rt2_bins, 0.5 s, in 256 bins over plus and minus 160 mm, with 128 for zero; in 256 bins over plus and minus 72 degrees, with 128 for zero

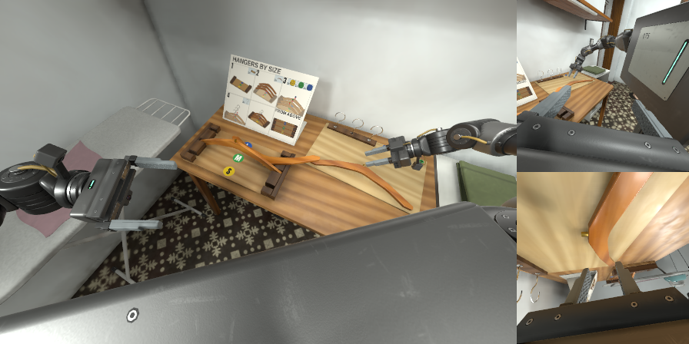R 427 -546 86, 35 65 -68, -88 47 0, 45. L 299 131 347, -20 -97 -12, -98 21 -6, 110. Base. Camera 118 -15 645, 52 -12 -84, -22 -97 0

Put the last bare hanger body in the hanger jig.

0 137 144 94 128 128 127 151 128 128 128 128 128 128 0 128 128 128
